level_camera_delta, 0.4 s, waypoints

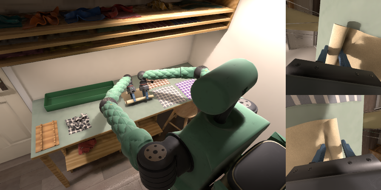R 70 1005 1064, 20 89 -40, 40 -45 -80, 51. L -39 1005 1014, 32 67 -67, -30 74 60, 33. Base. Camera 1045, 3 68 74, 100 -4 0

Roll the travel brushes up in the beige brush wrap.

R500501500528500514503 L500500500500500500497 B500500500
